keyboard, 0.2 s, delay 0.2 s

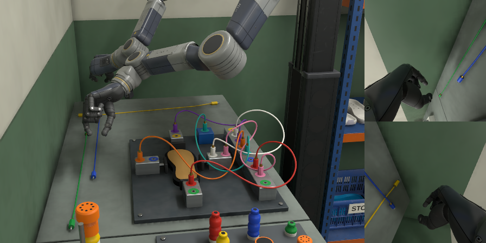R -302 458 1532, -17 66 73, -99 -10 -13, 11, tips 15 28 125, 15 65 125, 7 44 74, -10 40 66, -21 39 59. L -230 458 1055, 4 66 -75, 99 10 13, 11, tips 15 -28 124, 16 -66 126, 6 -43 74, -10 -40 66, -22 -39 60. Base. Camera 593, 0 38 93, 100 0 0

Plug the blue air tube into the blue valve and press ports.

R> a3 f37 w4 L> a3 f38 x1
